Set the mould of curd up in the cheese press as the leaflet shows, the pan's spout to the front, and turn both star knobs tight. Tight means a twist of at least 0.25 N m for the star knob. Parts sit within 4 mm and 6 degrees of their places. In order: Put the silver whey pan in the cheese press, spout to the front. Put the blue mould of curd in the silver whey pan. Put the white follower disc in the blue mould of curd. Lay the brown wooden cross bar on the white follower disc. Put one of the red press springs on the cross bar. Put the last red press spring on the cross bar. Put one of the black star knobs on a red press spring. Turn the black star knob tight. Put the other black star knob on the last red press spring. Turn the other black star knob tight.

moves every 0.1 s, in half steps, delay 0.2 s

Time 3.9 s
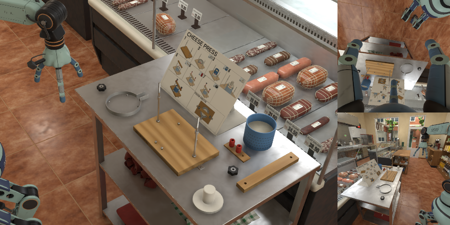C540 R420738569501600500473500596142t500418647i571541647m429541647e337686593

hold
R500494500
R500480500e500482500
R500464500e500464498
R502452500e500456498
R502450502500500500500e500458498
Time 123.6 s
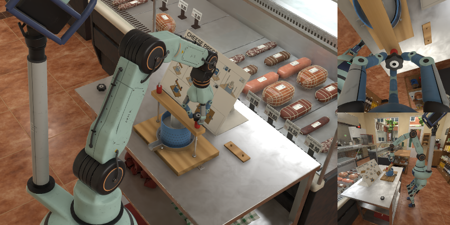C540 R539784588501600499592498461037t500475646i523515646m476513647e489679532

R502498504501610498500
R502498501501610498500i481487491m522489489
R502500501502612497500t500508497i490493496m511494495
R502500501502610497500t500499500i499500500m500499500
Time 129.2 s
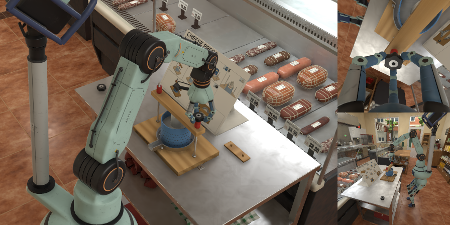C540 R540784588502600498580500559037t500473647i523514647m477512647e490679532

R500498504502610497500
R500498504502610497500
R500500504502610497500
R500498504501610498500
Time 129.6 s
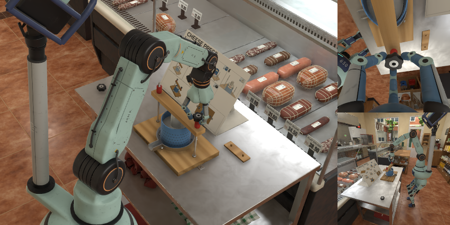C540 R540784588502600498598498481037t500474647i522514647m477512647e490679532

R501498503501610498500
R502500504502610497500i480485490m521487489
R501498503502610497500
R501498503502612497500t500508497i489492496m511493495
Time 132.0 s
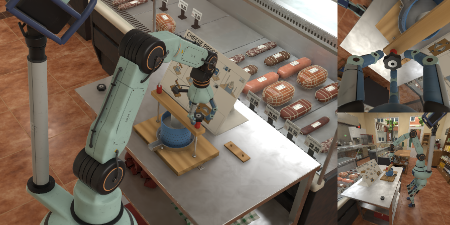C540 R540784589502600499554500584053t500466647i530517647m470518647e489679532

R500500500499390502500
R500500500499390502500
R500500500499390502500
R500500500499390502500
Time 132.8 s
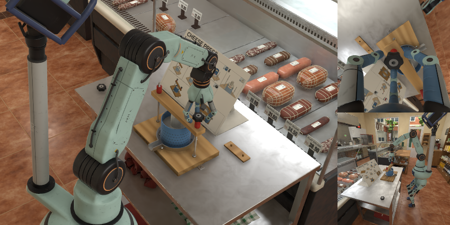C540 R540784589502600499411502546053t500466647i530517647m470518647e489679532

R500500500497388501500
R500500500499414502500t500512500i489494500m511494500
R500500500499460502500t500502499i498497498
R500500500500490500500t500507497i491492495m508495496
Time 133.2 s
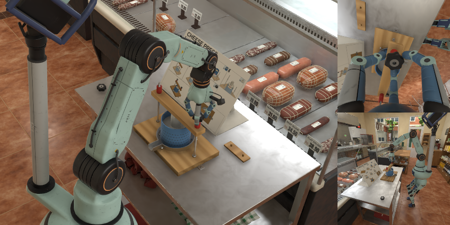C540 R539784588502600499411501455040t500473647i525516648m476514647e490679532

Rt500513494i484488492m516491492
Rt500516493i480486490m518490490
R502500501500524500500t500523489i473482484m526485484
R502500501501568498500t500520491i475484487m523487487
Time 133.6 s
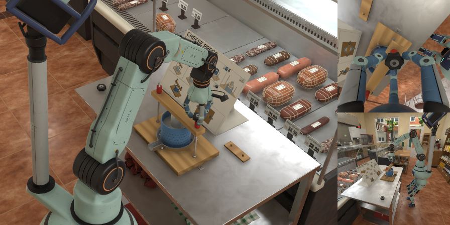C540 R539784588502600499420501440038t500474647i524516647m478513647e489679532

R500498500501600498500i475484486m523486487
R500498500501610498500t500521491i473483485m524485486
R500498500501610498500t500524489i470482482m527483483
R499498502502610497500t500526487i467480480m530482480
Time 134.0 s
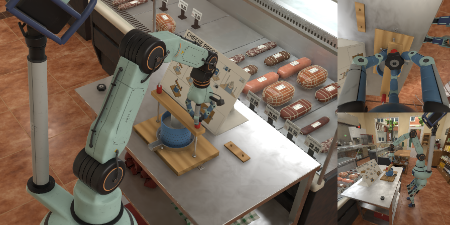C540 R540784588502600499402501479037t500474647i524515647m479513647e490679532

R497498501502612497500t500528485i466480478m531481478
R497498501501610498500m531482479
R499498502501610498500t500528486
R499498502502610497500
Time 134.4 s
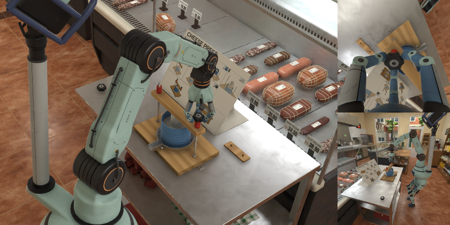C540 R540784588502600499413502550036t500474647i524514647m479513646e490679532

R498498503502610497500
R498498503504610498500
R498498503504610498500i468480480
R498498503502612497500
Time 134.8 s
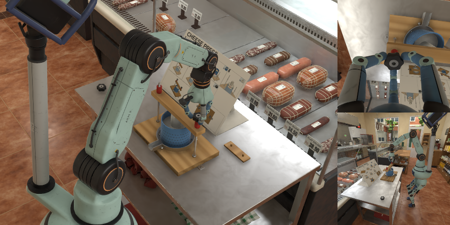C540 R540784588502600498489502599036t500474647i523514646m478512646e490679532

R498498503501610498500
R498498503501610498500
R500498504502610497500
R500498504502612497500i470479480m533483478
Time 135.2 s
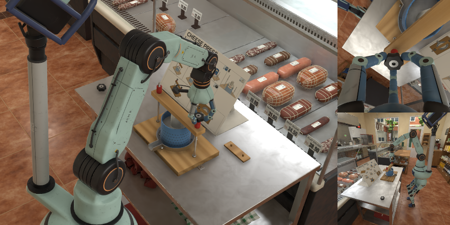C540 R540784588502600498566500575036t500474647i522515646m477512647e490679532

R500498504502612497500
R500498504502610497500
R500498504502610497500
R500498504502610497500
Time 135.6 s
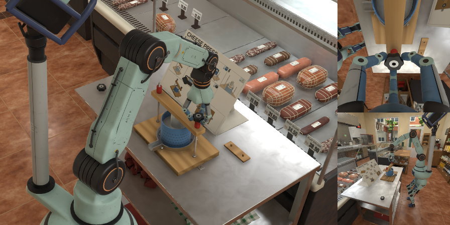C540 R540784588501600498600499502036t500474647i522515646m477512647e490679532

R501498505500610496500
R501498505499610497500
R502498504502610497500
R502498504502610497500
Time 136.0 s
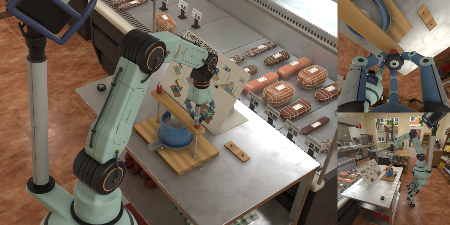C540 R539784588501600499569498427036t500475646i523515646m478513647e490679532

R502498504501596498500
R502500501500486500500i464482479m528477478
Ri461485479m525474479
Ri462482478m527476479
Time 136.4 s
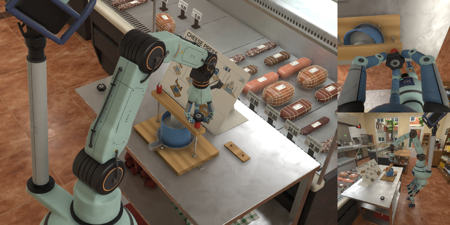C540 R539784588501600499506499400037t500475646i527512647m482517646e490679532

Ri466479478m531479478
R500500500
hold
R500500500500508500500
R500500500500518500500
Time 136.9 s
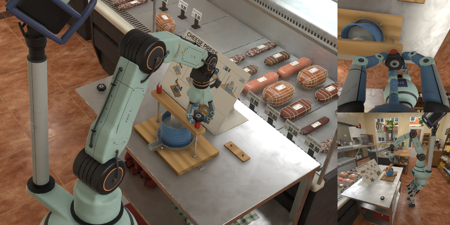C540 R539784588501600499520499402036t500475646i524515647m478513646e489679532

R500500500500524500500i467480479
R500500500500522500500
R502500501500514500500i464483479m529477478
Rm527475479
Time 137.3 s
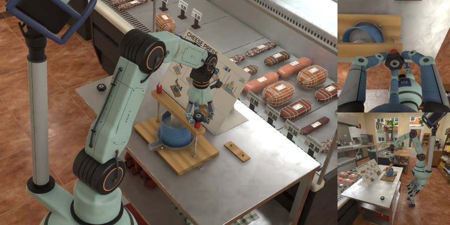C540 R539784588501600499510499401036t500475646i525513647m480515646e489679532

R503500499
Ri462485479
Rt500522490i469486485m524480484
R503500499499504502500t500509497i487495496m509491496
Rt500499500i501500500m499500500
Rt500497500i502501500m497501500
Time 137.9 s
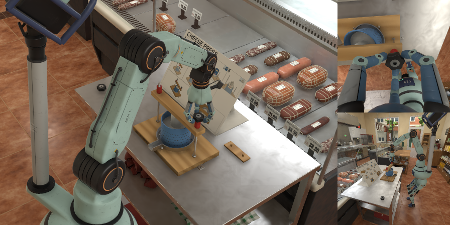C540 R539784588501600500505499400036t500475646i526513647m481516646e489679531

Rt500496500i503502500m496502500
Rt500495500i503504500m494501500
Rt500495500i500503500m493500500
Rt500498500i498501500m496499500
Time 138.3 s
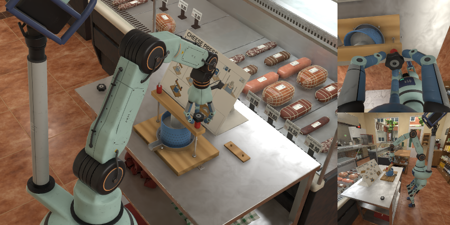C540 R539784588501600499504499400043t500471647i529514647m478518647e490679532

Ri498500499m498498500
hold
hold
R500476500
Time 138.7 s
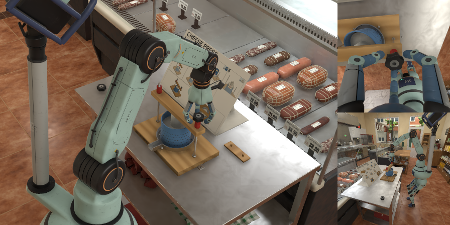C540 R539784588501600499503499400049t500468647i528516647m472517647e490679532

R499454502
R493446508500492500500
R484452518500482500500t500497500i502502500m498501500
R468470537500462500500
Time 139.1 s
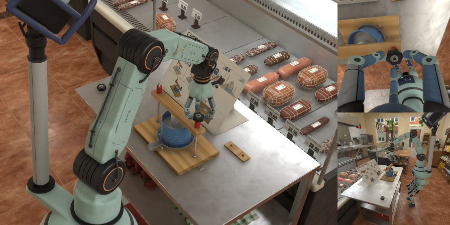C540 R539778588501600499504499400048t500468647i528516646m472516647e488678530

R453492555499444502500
R446500563499434502500m499501500
R445500565499432502500
R443498564500434500500
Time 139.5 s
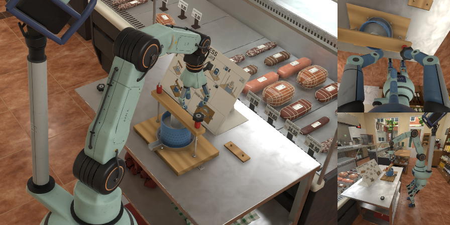C540 R531773598501600499536499407053t500465647i530518646m470517647e486677531

R443500564501434503500
R445500565501434503500
R446502566501434503500
R445502565501434503500
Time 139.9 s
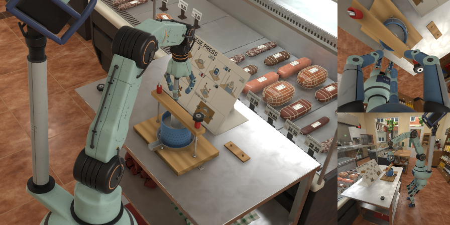C540 R519772612501600499577498436054t500465647i530518646m470518647e483680538

R444502566502434501500
R444504566502434501500
R444504566501434503500
R445506567501434503500
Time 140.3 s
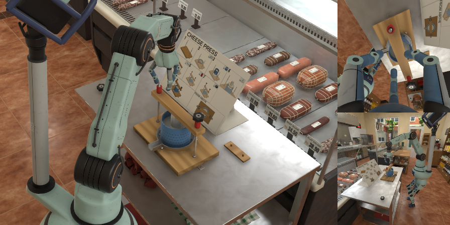C540 R507773626501600499598499481054t500465647i530518646m470518647e481684547

R446510566502436501500
R446522566500436500500
R449536565500436500500
R453550563501438503500
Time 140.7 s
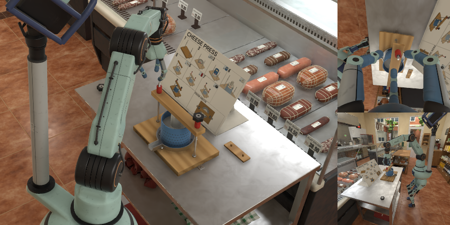C540 R495774641501600499595499531054t500465647i530518646m470518647e478692557

R456558558501442503500
R466550545502454501500
R475536534502466501500
R488518516502482501500
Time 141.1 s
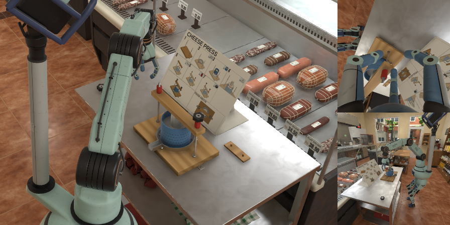C540 R485785654500600499572501569054t500465647i530518646m470518647e474704569

R497506505
hold
hold
hold
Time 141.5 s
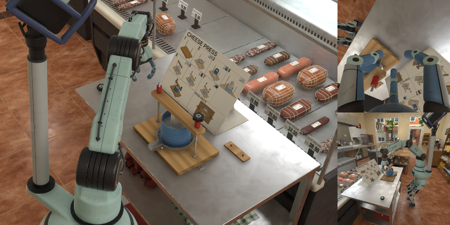C540 R483789657500600500564500577054t500465647i530518646m470518647e473709573

B501503502
B503509505
B506516509
B508521512
B510526515
